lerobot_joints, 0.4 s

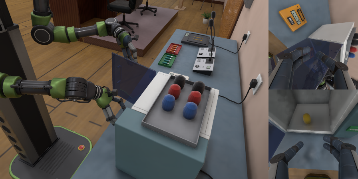R joints -28 -4 92 37 -40 77, 542 28 904, 70 7 -71, 9 -100 0, 53, tips 0 -36 146, 12 35 147, -12 35 147. L joints 35 -16 116 82 -70 97, 485 273 1036, 63 -35 -70, 55 -44 71, 16, tips 0 17 145, 12 -16 147, -12 -16 147. Torso joints 751. Camera 769 -449 1481, -27 73 -63, 92 39 6
{"right_j1.pos": -27.7, "right_j2.pos": -4.0, "right_j3.pos": 91.5, "right_j4.pos": 37.3, "right_j5.pos": -40.1, "right_j6.pos": 76.8, "right_grip.pos": 42, "right_thumb_x.pos": 0.0, "right_thumb_y.pos": -35.7, "right_thumb_z.pos": 145.7, "right_index_x.pos": 11.5, "right_index_y.pos": 34.5, "right_index_z.pos": 147.0, "right_middle_x.pos": -11.5, "right_middle_y.pos": 34.6, "right_middle_z.pos": 147.1, "left_j1.pos": 35.5, "left_j2.pos": -16.0, "left_j3.pos": 115.6, "left_j4.pos": 81.7, "left_j5.pos": -70.0, "left_j6.pos": 96.8, "left_grip.pos": 13, "left_thumb_x.pos": 0.0, "left_thumb_y.pos": 16.8, "left_thumb_z.pos": 145.1, "left_index_x.pos": 11.5, "left_index_y.pos": -16.1, "left_index_z.pos": 146.7, "left_middle_x.pos": -11.5, "left_middle_y.pos": -16.2, "left_middle_z.pos": 146.7, "t1.pos": 750.9}

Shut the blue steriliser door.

{"right_j1.pos": -14.5, "right_j2.pos": -15.4, "right_j3.pos": 103.3, "right_j4.pos": 46.5, "right_j5.pos": -47.6, "right_j6.pos": 62.5, "right_grip.pos": 42, "right_thumb_x.pos": 0.0, "right_thumb_y.pos": -35.8, "right_thumb_z.pos": 145.7, "right_index_x.pos": 11.5, "right_index_y.pos": 34.9, "right_index_z.pos": 147.0, "right_middle_x.pos": -11.5, "right_middle_y.pos": 35.0, "right_middle_z.pos": 147.2, "left_j1.pos": 35.4, "left_j2.pos": -16.0, "left_j3.pos": 115.5, "left_j4.pos": 81.7, "left_j5.pos": -69.9, "left_j6.pos": 96.9, "left_grip.pos": 13, "left_thumb_x.pos": 0.0, "left_thumb_y.pos": 17.0, "left_thumb_z.pos": 145.2, "left_index_x.pos": 11.5, "left_index_y.pos": -16.0, "left_index_z.pos": 146.1, "left_middle_x.pos": -11.5, "left_middle_y.pos": -16.0, "left_middle_z.pos": 146.1, "t1.pos": 750.9}
